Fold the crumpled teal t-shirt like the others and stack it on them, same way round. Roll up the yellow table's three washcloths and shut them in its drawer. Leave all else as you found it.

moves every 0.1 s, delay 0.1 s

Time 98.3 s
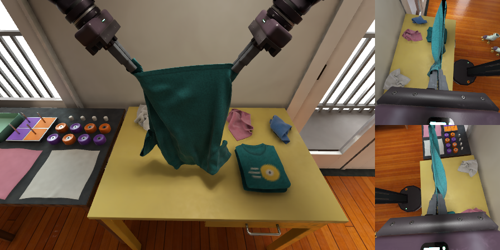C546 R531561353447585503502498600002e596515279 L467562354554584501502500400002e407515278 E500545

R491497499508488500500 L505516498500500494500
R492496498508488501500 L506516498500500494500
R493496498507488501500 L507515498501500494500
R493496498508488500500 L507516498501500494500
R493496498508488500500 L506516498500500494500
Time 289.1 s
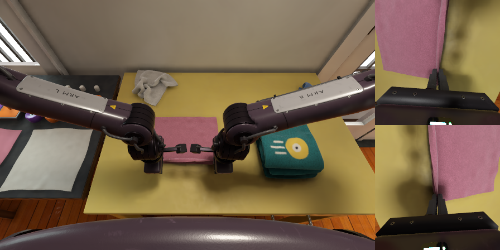C557 R527656309496598517499483598003e593549298 L477656309503598518500518402004e412549299 E500556

R501501500486501499500 L499501500486500500500
R501501500486500499500 L499500500486500500500
R501501499486500499500 L499500500486500501500
R501501499486500499500e490501505 L499501500486500501500
R501500500486500500500 L499500500486500501500e513502505
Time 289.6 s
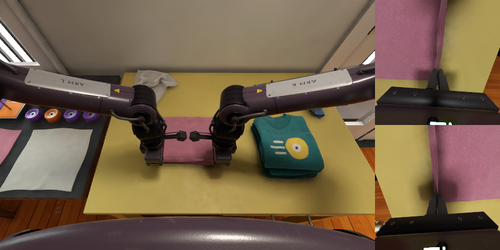C557 R527657309498600494500506600003e591550299 L477657309503600494500494400004e413550299 E500556

R501499500486500500500 L499500500486500501500
R501499500486500499500 L499499500486500501500
R501499500485500499500e481502509 L499499499485500501500
R501500501485500499500 L499500500486500501500
R501502501486499499500 L499502501486500501500
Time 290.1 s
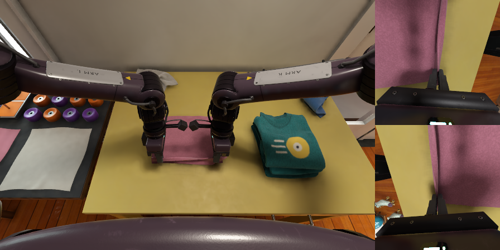C557 R527657309498594465500535594003e582551303 L477657309501594465500465406004e422551303 E500556

R501503500486499499500e472506509 L499502501486501501500
R501502501486500499500 L499501502486501501500e532506508
R501501502486500499500 L499501502486500501500
R501501501486500499500 L499501502486500501500
R501501501486499499500e455510503 L499502501486501501500e546510502
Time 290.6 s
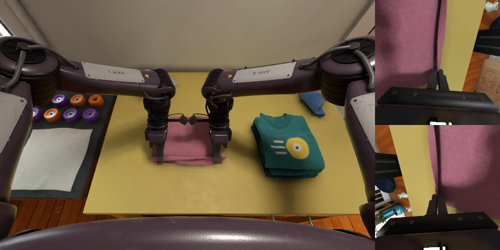C557 R527658310500581442500558581003e567556306 L477658311500582442500442418004e438556306 E500556

R501501502487499500500 L499501501487501501500
R500499502493500500500 L499498502493500500500
hold
hold
hold
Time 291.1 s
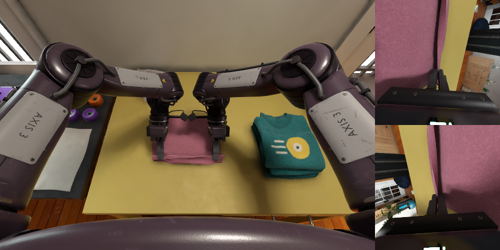C557 R527658311500572431500569572003e555558306 L477658311500572431500431428004e449558306 E500556

R502493500503500500500 L500494500502500501500
R502487502505500500500e512485500 L500487501505500500500
R501484502506500500500 L499484501506500500500
R500484501507500500500 L499484501506500500500
R501485503505500500500 L499486502505500500500
